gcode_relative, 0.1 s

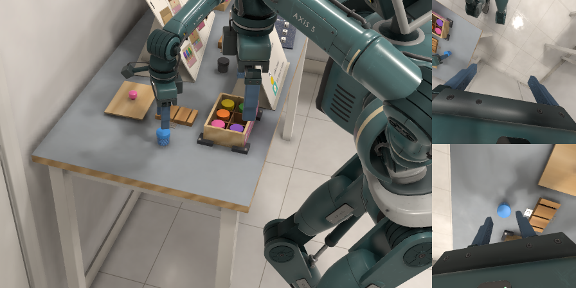R 499 -166 85, 1 0 -100, 20 -98 0, 50. L 352 223 440, 0 0 -100, 0 100 0, 110. Base. Camera 470 1058 1024, -7 -77 -64, -100 4 5

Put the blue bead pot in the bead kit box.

T1 G91 G1 X-0.5 Y-0.2 Z-8.7 A0.0 B0.0 C0.0 S46.6
